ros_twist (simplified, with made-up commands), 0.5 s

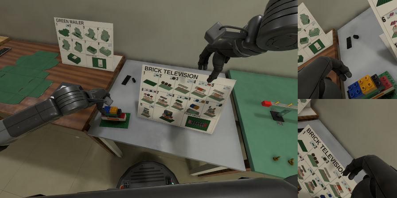R 379 -220 362, 0 0 -100, 100 1 0, 46, tips 15 16 125, 24 77 125, 6 77 126, -10 40 66, -22 39 60. L 409 179 149, 1 -2 -100, -99 12 -1, 44, tips 14 -17 124, 24 -76 126, 7 -76 125, -10 -41 60, -22 -42 54. Base. Camera 85 -5 634, 58 -4 -81, -7 -100 0

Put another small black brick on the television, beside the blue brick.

right_twist: {linear: {x: 0.000, y: 0.000, z: 0.000}, angular: {x: 0.00, y: 0.00, z: 0.00}}
right_gripper: {position: 0.046}
right_thumb: {thumb_x: 0.000, thumb_y: 0.000, thumb_z: 0.000}
right_index: {index_x: 0.000, index_y: 0.000, index_z: 0.000}
right_middle: {middle_x: 0.000, middle_y: 0.000, middle_z: 0.000}
right_ring: {ring_x: 0.000, ring_y: 0.000, ring_z: 0.000}
right_little: {little_x: 0.000, little_y: 0.000, little_z: 0.000}
left_twist: {linear: {x: 0.000, y: 0.000, z: 0.022}, angular: {x: 0.00, y: 0.00, z: 0.00}}
left_gripper: {position: 0.044}
left_thumb: {thumb_x: 0.001, thumb_y: -0.004, thumb_z: 0.000}
left_index: {index_x: 0.000, index_y: 0.000, index_z: 0.000}
left_middle: {middle_x: 0.000, middle_y: 0.002, middle_z: 0.000}
left_ring: {ring_x: 0.000, ring_y: 0.002, ring_z: 0.011}
left_little: {little_x: 0.002, little_y: 0.003, little_z: 0.006}
cmd_vel: {linear: {x: 0.000, y: 0.000}, angular: {z: 0.000}}
